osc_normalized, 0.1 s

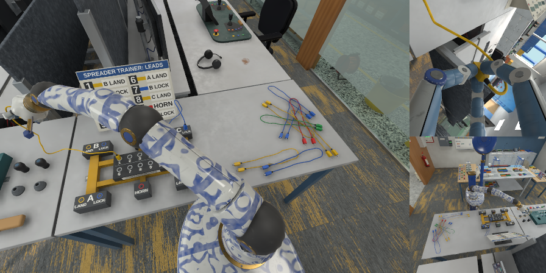R 587 659 1099, 38 76 -52, 24 46 85, 7, tips 0 -9 145, 12 5 146, -11 6 146. Base. Camera 11 136 1584, 56 -13 -81, -23 -97 0

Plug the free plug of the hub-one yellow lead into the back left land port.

[-0.003, -0.092, -0.103, -0.071, 0.045, -0.031, 1.00, 0.000, 0.000, 0.000, 0.000, 0.000, 0.000, 0.000, 0.000, 0.000, 0.000, 0.000, 0.000]
